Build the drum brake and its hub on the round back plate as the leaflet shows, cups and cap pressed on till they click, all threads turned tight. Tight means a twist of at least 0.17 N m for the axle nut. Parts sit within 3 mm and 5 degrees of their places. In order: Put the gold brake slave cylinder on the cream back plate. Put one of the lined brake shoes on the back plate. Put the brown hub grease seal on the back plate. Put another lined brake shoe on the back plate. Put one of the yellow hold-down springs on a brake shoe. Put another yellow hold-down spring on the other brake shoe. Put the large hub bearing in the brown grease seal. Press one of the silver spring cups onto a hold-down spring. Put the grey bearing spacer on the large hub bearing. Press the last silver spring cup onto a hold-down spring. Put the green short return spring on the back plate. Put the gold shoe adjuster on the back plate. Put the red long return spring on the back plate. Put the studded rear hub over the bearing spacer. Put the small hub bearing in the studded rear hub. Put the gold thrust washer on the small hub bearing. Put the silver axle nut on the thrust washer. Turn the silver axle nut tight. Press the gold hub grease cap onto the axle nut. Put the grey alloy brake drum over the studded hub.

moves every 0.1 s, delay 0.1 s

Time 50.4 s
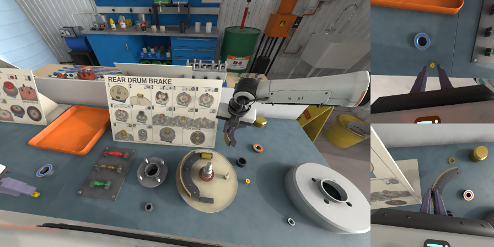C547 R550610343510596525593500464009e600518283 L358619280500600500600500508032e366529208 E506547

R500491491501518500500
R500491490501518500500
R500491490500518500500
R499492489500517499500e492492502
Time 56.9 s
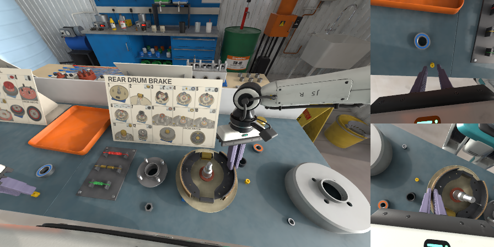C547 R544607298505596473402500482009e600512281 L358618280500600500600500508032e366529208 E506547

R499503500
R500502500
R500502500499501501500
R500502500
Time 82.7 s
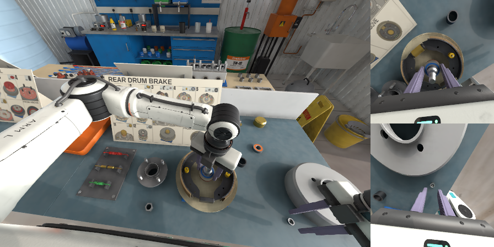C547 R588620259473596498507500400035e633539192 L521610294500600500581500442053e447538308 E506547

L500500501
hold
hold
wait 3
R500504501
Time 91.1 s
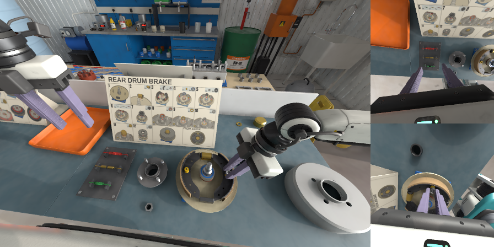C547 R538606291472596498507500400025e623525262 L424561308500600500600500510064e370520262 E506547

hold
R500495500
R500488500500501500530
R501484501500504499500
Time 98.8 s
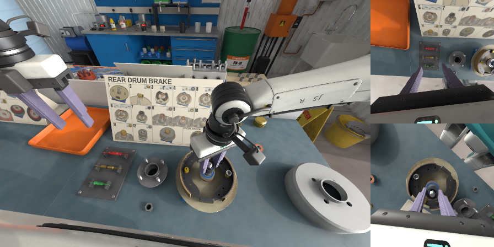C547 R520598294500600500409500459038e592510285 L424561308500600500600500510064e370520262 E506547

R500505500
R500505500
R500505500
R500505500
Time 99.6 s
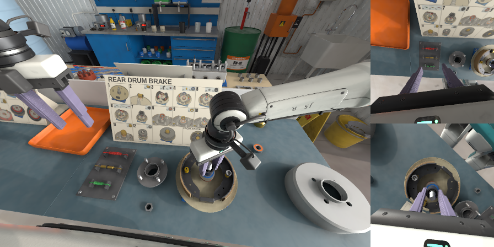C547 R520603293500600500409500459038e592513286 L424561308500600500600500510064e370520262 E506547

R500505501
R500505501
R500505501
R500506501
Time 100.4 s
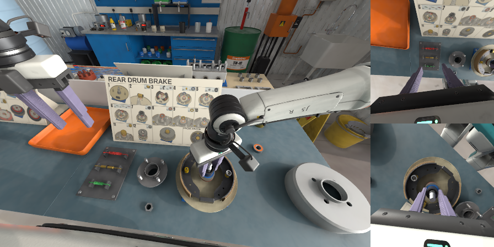C547 R520604293500600500409500459038e592514286 L424561308500600500600500510064e370520262 E506547

hold
hold
R500500501500500500510
hold
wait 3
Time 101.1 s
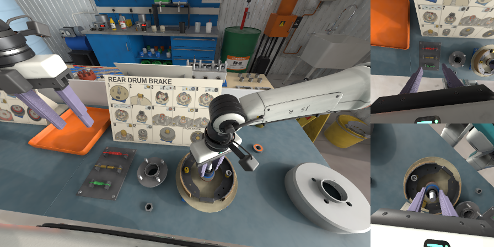C547 R520604294500600500409500459048e592514286 L424561308500600500600500510064e370520262 E506547

hold
hold
R500494499
R500487499
R500476500
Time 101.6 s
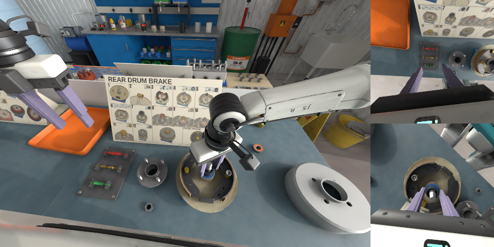C547 R520603293500600500409500459048e592513286 L424561308500600500600500510064e370520262 E506547

R500467500
R500461503501499503500
R501461507502497507500
R504469512503495511500
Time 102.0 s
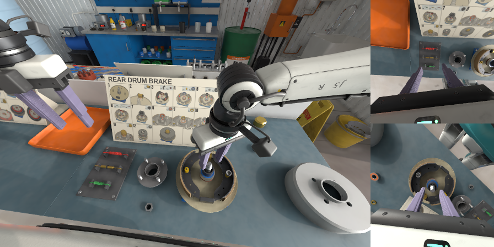C547 R520588295497600501409497458048e595508283 L424561308500600500600500510064e370520262 E506547

R507479517504494514500
R508487521505493516500
R509492524505493516500
R509496524505493516500
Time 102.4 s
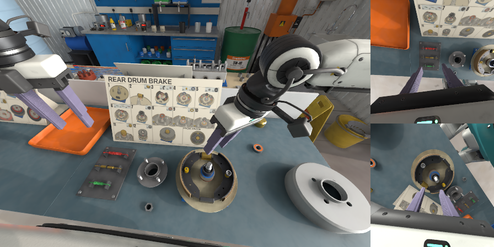C547 R523579302475597506416481449048e609511274 L424561308500600500600500510064e370520262 E506547

R509497524505493517482e527522477
R510497524505492517500
R511497525506493516500
R511497525506493516500
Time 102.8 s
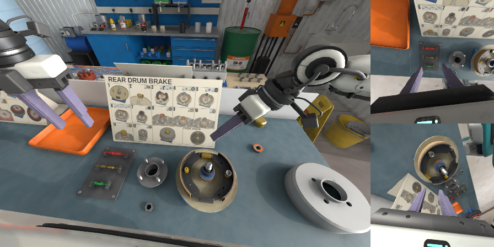C547 R528577313450586509430466438032e621521264 L424561308500600500600500510064e370520262 E506547

R510496524505493516500
R511496524505493516500
R511496524506493516500
R511496523506493516500
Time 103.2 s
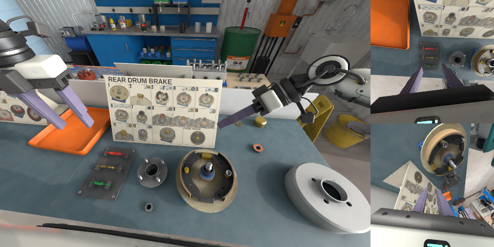C547 R533576324430571509446456428030e626530259 L424561308500600500600500510064e370520262 E506547

R511496523506493517500
R511495523506492517500
R512495523505492516500
R512495522505493516500
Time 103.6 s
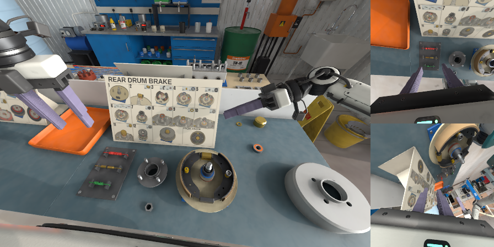C547 R538573334414550505467451419030e624540260 L424561308500600500600500510064e370520262 E506547

R512495522506494516500
R510496520505494514500
R508496516504495511500
R506497511503497508500
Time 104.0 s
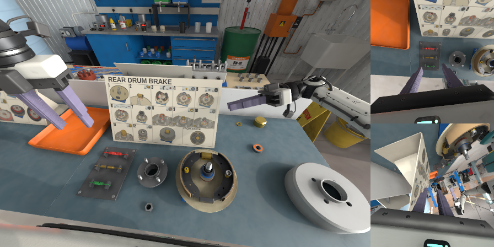C547 R543572343404529498487452413030e617548268 L424561308500600500600500510064e370520262 E506547

R504499507502498505500
R502500504
R501499502500500501500
hold
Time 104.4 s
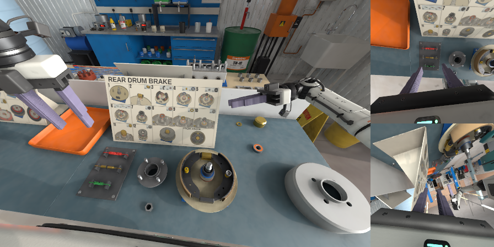C547 R544571346403523496493453412030e611550273 L424561308500600500600500510064e370520262 E506547

hold
R500501500
R500504500e500500501 L500503500e500503500
R500510500e500506501 L500509500e500509500
R500516500e500514501 L500517500e500515499
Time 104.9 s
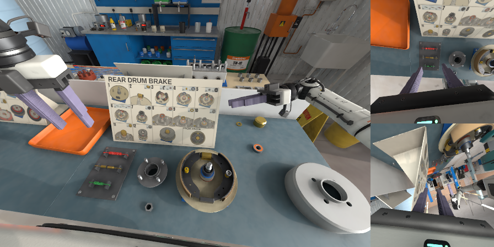C547 R544571346403522496493453412030e611550273 L424561308500600500600500510064e370520262 E506547

R500522500e499520501 L500522500e499519499
R500521500e499519501 L500521500e500519499
R500519500e499518501 L500518500e500518500
R500515500e500516501 L500515500e500516500
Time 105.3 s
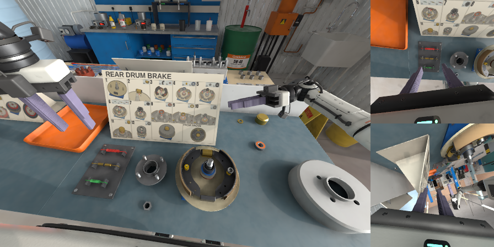C547 R544573346403522496493453412030e611550273 L424563308500600500600500510064e370521262 E506547

R500514500e500515501 L500515500e500515500
R500515500e500515501 L500516500e500516500
R500515500e500515501 L500515500e500515500
R500516500e500515501 L500515500e500515500
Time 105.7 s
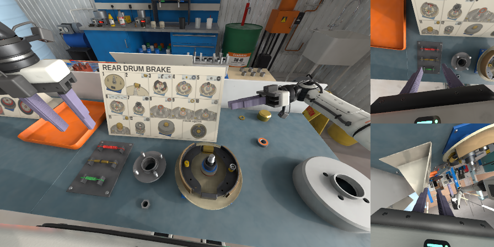C547 R544573346403522496493453412030e611550273 L424563308500600500600500510064e370521262 E506547

R500516500e500515501 L500515500e500515500
R500515500e500516501 L500516500e500516500
R500514500e500516500 L500515500e500516500
R500514500e500515501 L500514500e500515500
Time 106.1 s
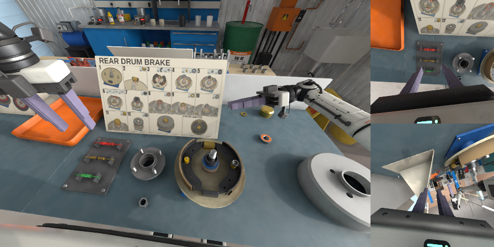C547 R544573346403522496493453412030e611550273 L424563308500600500600500510064e370521262 E506547

R500515500e500515501 L500515500e500515500
R500515500e500515501 L500515500e500515500
R500515500e500515500 L500514500e500515500
R500511500e501513500 L500511500e501514500
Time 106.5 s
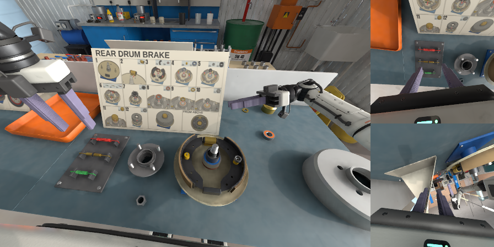C547 R544573346403522496493453412030e611550273 L424563308500600500600500510064e370521262 E506547

R500505500e502509500 Le501509501
R500501500
hold
hold
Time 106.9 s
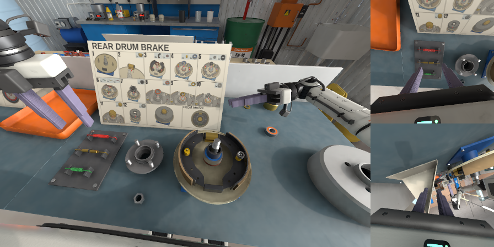C547 R544571346403522496492453412030e611549273 L424560308500600500600500510064e370520262 E506547

hold
R494502499
R487503498499499500500
R479505498498499500500
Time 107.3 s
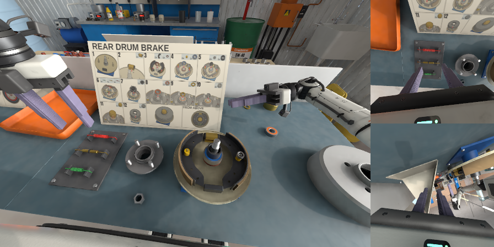C547 R543571346403522496492453412030e611550273 L424561308500600500600500510064e370520262 E506547

R474507498498500500500
R478506498498500499500
R486504499
R493502500
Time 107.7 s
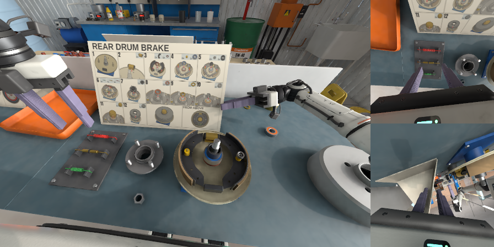C547 R534573345403523495493451413030e610551274 L424561308500600500600500510064e370520262 E506547

R497501500
hold
hold
R501500500500500500470
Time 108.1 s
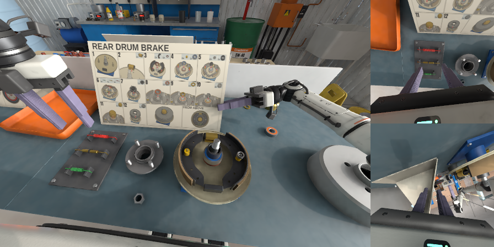C547 R532574345403523495493450413030e609552274 L424561308500600500600500510064e370520262 E506547

hold
hold
R500500500
hold
hold
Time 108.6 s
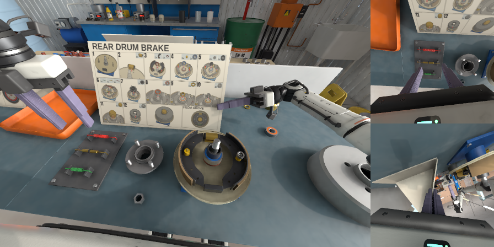C547 R532574345403523495493450414003e609552274 L424561308500600500600500510064e370520262 E506547

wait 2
R499500500
R498500499
R497500498
R496500497500501500500
R496500497
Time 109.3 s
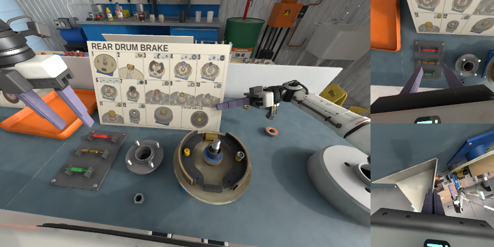C547 R531574344403523495492450414003e610552274 L424561308500600500600500510064e370520262 E506547

R496500497
R496500497
R495500497500500500500
R495500497500501500500
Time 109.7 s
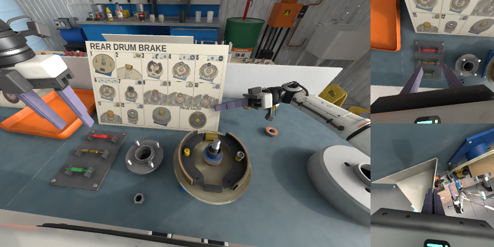C547 R529574343403523496492450414003e611552272 L424561308500600500600500510064e370520262 E506547

R495500497
R496500497
R496500497
R496500497500500500500
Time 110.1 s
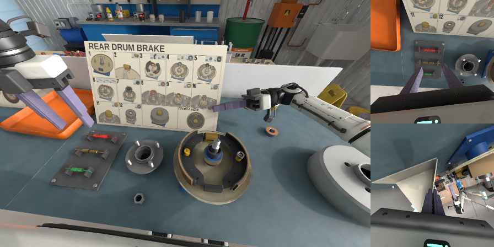C547 R527574342403523498490450414003e612553271 L424561308500600500600500510064e370520262 E506547

R495500497
R496500497500501500500
R496500497
R496500497
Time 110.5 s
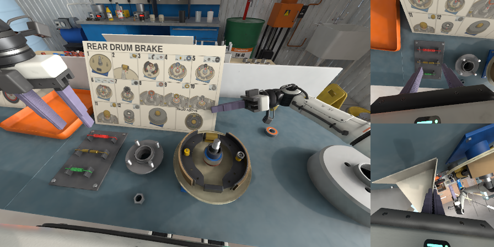C547 R525574340403523499489450414003e613553270 L424561308500600500600500510064e370520262 E506547

R495500497
R495500497500500500500
R495500497
R496500497500500500500
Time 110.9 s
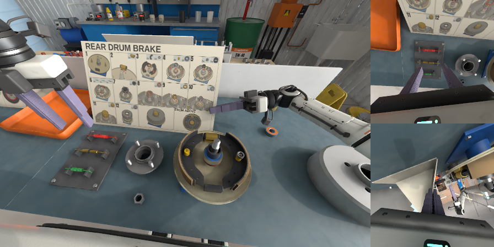C547 R523574339403523499489450414003e614553269 L424561308500600500600500510064e370520262 E506547

R498500498
R499500499500500500500
hold
hold
R499500500500500500525
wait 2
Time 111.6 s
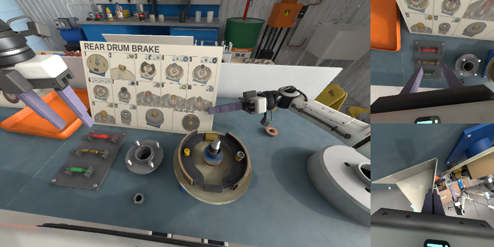C547 R522574339403523500488450414003e614553268 L424561308500600500600500510064e370520262 E506547

hold
hold
hold
R504499500
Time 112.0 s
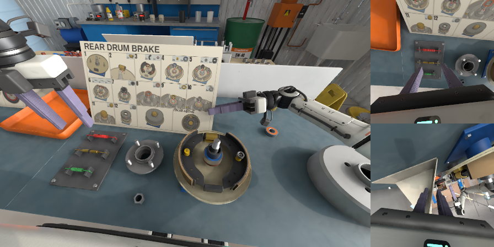C547 R522574339403523500488450414028e614553269 L424561308500600500600500510064e370520262 E506547

R510497500
R520495501
R529494502
R530498513503502499500
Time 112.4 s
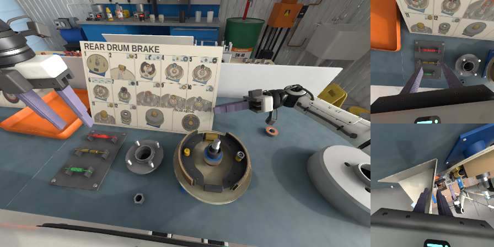C547 R529572339403523500488450414028e616553267 L424561308500600500600500510064e370520262 E506547

R525505532507506497500
R515512545510508494500e487496515
R507517551512510493500e483497518
R503517553513511493500
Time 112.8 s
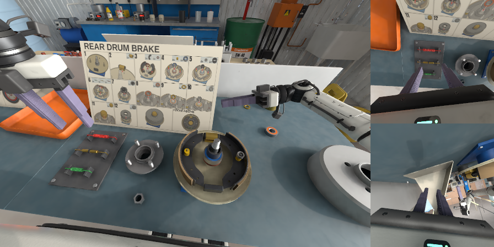C547 R538575354405528512478461411028e614551270 L424561308500600500600500510064e370520262 E506547

R502518553514512492500
R497517552514512492500
R490517550513512492500
R478516542513512493500
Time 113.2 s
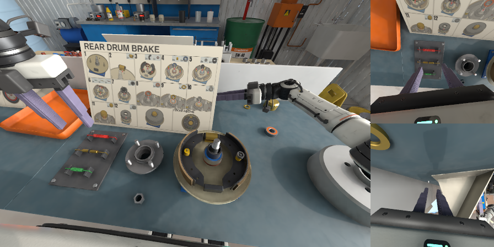C547 R538583376412533533460483410028e604552278 L424561308500600500600500510064e370520262 E506547

R464513530512511493500
R454510520509508495500
R448508514
R451508511
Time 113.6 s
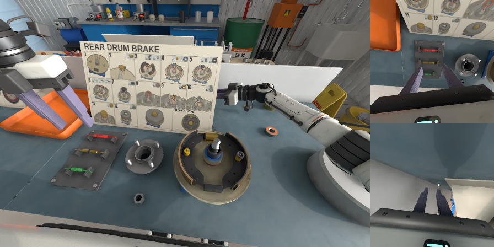C547 R521588388419534548448499414028e596555282 L424561308500600500600500510064e370520262 E506547

R458506509
R469505506
R479503504
R488502503
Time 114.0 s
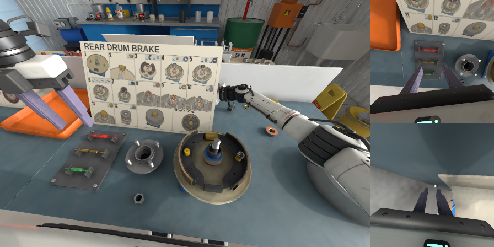C547 R505590391420534549448499415028e583557287 L424561308500600500600500510064e370520262 E506547

R494501501
hold
hold
hold
R498501501500501500500
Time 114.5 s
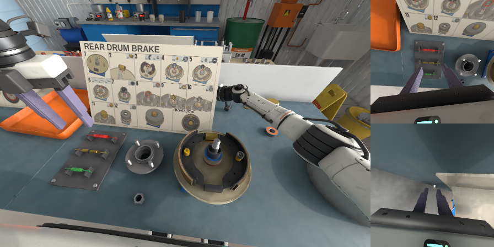C547 R503591392420534549448500415028e580557288 L424561308500600500600500510064e370520262 E506547

R497501501
R496502501
R495502502
R495502502
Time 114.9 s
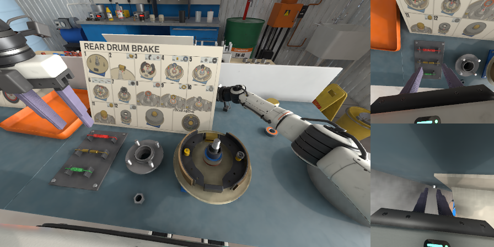C547 R501592392420534550447500415028e579557288 L424561308500600500600500510064e370520262 E506547

R496502502
R496502502
R495502502
R495502502
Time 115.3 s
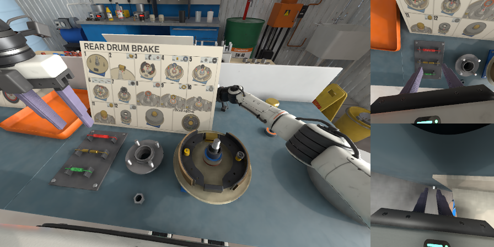C547 R499592393420534550447500415028e576557289 L424561308500600500600500510064e370520262 E506547

R495502502
R495502502501500499500
R495501501
R495501501
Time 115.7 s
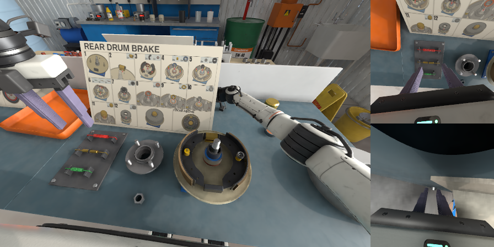C547 R497593394420534550447501415028e573557290 L424561308500600500600500510064e370520262 E506547

R495501501
R495501501
R495501501
R496501500
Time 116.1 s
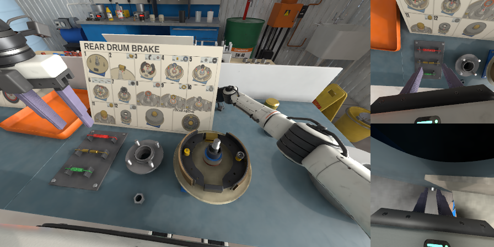C547 R495594394420534550447501415028e571557290 L424561308500600500600500510064e370520262 E506547

R497501500
R498501500
hold
hold
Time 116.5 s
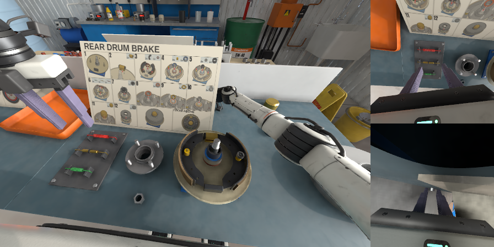C547 R494594394420534550447501415028e570557290 L424561308500600500600500510064e370520262 E506547

hold
R500500501500500500472
hold
R499500500
hold
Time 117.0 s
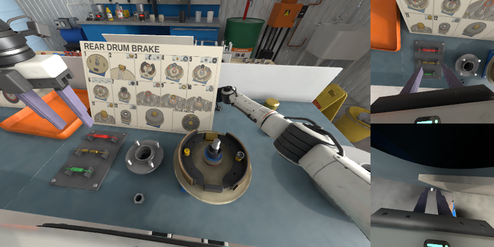C547 R494594395420534550447501415018e569557290 L424561308500600500600500510064e370520262 E506547

hold
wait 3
R504498499
R507496497
R513494495
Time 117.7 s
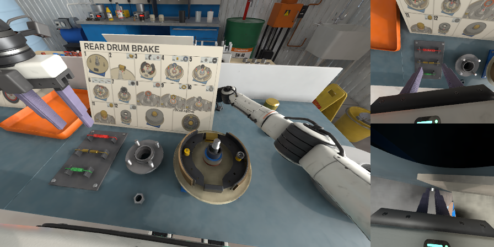C547 R494594394420534550447501415017e570557290 L424561308500600500600500510064e370520262 E506547

R518492494
R526492493
R534492492
R543492490e537495488
